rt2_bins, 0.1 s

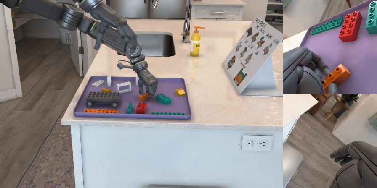R 576 -82 339, 0 0 -100, 100 0 0, 81, tips 13 -10 103, 18 89 104, 3 90 105, -11 90 102, -24 88 86. L 607 341 9, 0 0 -100, -77 63 0, 5, tips 15 -26 90, 16 -50 91, 5 -37 60, -8 -34 53, -18 -33 48. Base. Camera 779 -954 588, -14 91 -40, 99 15 1

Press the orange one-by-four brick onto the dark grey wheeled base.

0 128 128 128 128 128 128 0 128 128 128 128 128 128 128 128 128 128 128 128 128 128 128 128 128 128 128 128 128 255 128 127 128 128 129 128 128 128 128 128 128 127 128 127 127 128 128 128
